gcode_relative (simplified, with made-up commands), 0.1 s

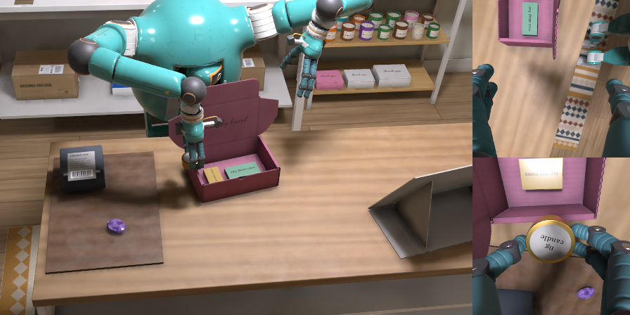R 507 -111 120, 0 -1 -100, 100 6 0, 49, tips 0 -35 145, 12 31 147, -12 31 146. L 401 219 268, 3 -35 -94, -100 -5 -1, 126, tips 0 75 145, 12 -74 147, -12 -74 147. Base. Camera 1855 -446 1373, -70 24 -67, 29 96 5

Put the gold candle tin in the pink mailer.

T1 G91 G1 X-2.9 Y22.6 Z-1.0 A0.0 B0.0 C0.0 S34.0
